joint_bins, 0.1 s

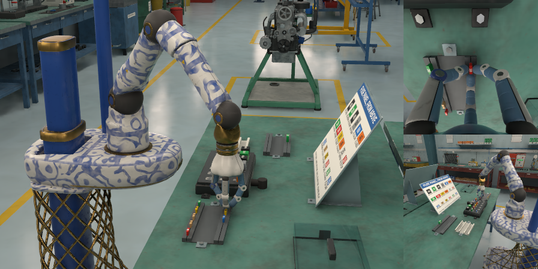R joints 45 36 8 101 -6 44 -4, 435 -293 29, 1 0 -100, 87 -49 1, 10, tips 0 -13 146, 11 6 146, -11 6 146. Torso joints 525. Base. Camera 630 -1707 705, -18 93 -32, 98 18 -1

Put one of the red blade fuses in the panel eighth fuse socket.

128 128 128 128 128 128 128 0 128 128 128 128 128 128 128 128 128 128 128 128 128
